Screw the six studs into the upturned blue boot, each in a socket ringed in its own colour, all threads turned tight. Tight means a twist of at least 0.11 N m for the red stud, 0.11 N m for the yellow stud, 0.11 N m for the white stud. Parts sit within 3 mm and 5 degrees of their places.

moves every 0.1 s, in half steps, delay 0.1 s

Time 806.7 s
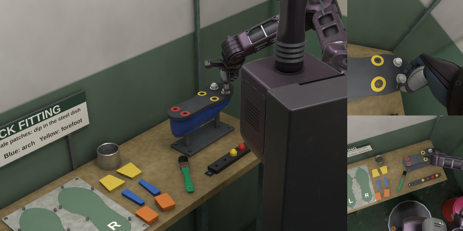C530 R530695630499600500491499600018t512518605i513561606m506536562r492534555l482533550e596624603

R502440470501470498500
R505454440501464498500e536466486
R506476411500462500500e535476488
R507496396498458499500e531488491
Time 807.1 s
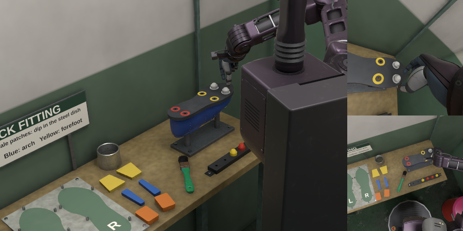C530 R530685622500600501471499596018t512518605i513561606m506536562r492534555l482533550e603618600

R508510394498458499500e527500495
R509532402500458500500e520516501
R506552411500458500500
R503574430498458499500
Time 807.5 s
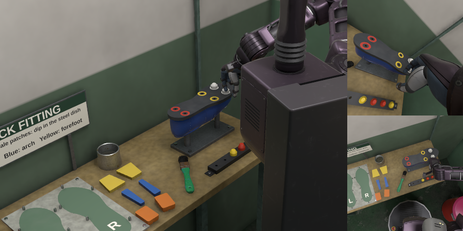C530 R532688605499600501447499585018t512518605i513561606m506536562r492534555l482533550e606619600

R501586449498458499500
R502592465498460499500
R502586474500464500500e502558505
R502574483500470500500e501546503
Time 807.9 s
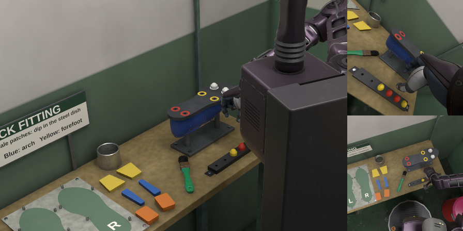C530 R533706593500600500423500564018t512518605i513561606m506536562r492534555l482533550e607634602

R500558487500476500500e506546501
R500540491500482500500
R499526493500488500500e511534496
R500514496
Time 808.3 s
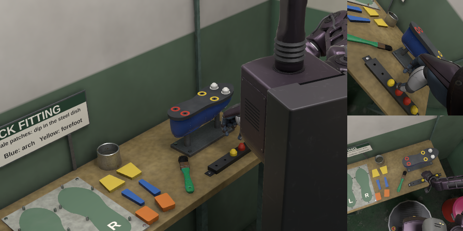C530 R533716591500600500415500552018t512518605i513561606m506536562r492534555l482533550e608640603

hold
hold
hold
R498514499
R498530499
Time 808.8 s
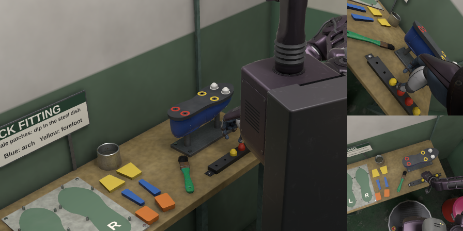C530 R533718590500600500413500550018t512518605i513561606m506536562r492534555l482533550e609642602

R499544497
R499550497
R499544497
R498532499t500506500i500493500
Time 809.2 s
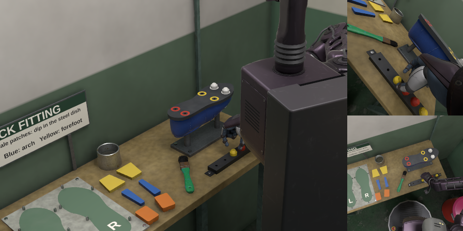C530 R533726590500600500413500550018t512518605i513561606m506536562r492534555l482533550e608649602

R498516499t500507500i500492500e494508499
R498506499t501507499i501493499m500500499r500500499
Rt500504500i500495500m500501500r500499500
Rt500505499i500494499
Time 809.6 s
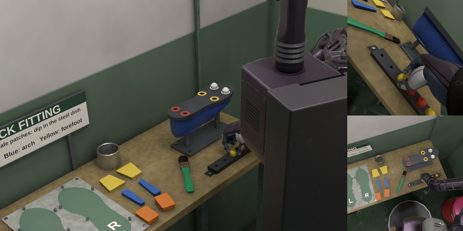C530 R533730591500600500413500550010t512523605i513555606m506536562r492534555l482533550e607652602

Rt501510497i501489497m500500498r500500498l500500498
Rt502515495i503484494l501500498
Rm500500497r500500497
Rt501516495i502484495m500500497r500500498l501501498
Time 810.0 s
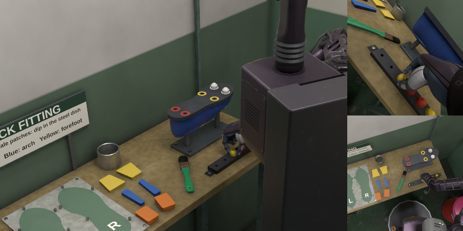C530 R533730591500600500413500550008t513524604i513553605m506537560r492534553l482533548e607652602

R499498497i502485495r500500498
R499488497500496500500m500500497r500500498l500500498
R498474499500492500500
R497456501500488500500m500500497r500500498l500500498
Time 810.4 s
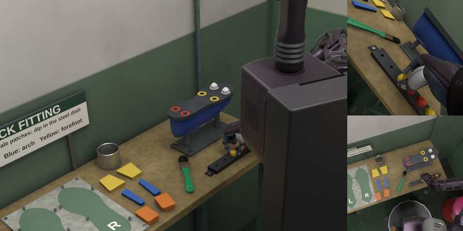C530 R533730590500600500413500549008t512524604i513553606m506537557r492534551l482534546e607651602

R496440504501484498500e515452501
R494424508501478498500
R490410511500472500500m500501498r500501498l500501499
R489400513500470500500e515404492
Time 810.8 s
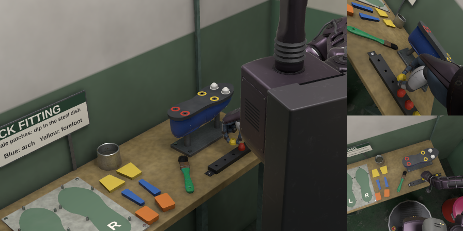C530 R532716592500600500407500537008t512524604i513553606m506537554r492534549l482534544e610637602

R488394516500470500500e519412485
R483394525500468500500e513418482
R477402538500468500500e501436485
R464420556501468498500e488470496
